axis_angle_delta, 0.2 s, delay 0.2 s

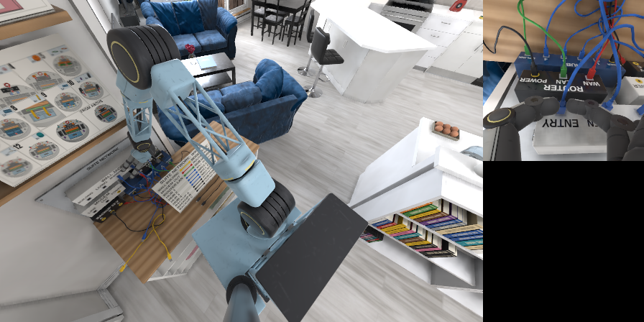R 781 243 1081, 40 18 -90, -29 95 6, 9, tips 0 -18 158, 30 126 155, 0 14 160, -30 126 156. Base. Camera -6 158 1899, 41 -35 -84, -65 -76 0

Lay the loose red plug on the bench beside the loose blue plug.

position: -3.2 0.0 2.1; rotation: -0.35 -0.24 -0.91 3.2; gripper: 1.8; thumb: 0.0 -0.4 0.0; index: 0.0 -0.1 0.1; middle: 0.0 0.5 0.0; ring: 0.0 -0.1 0.1
base: 0.0 0.0 0.0
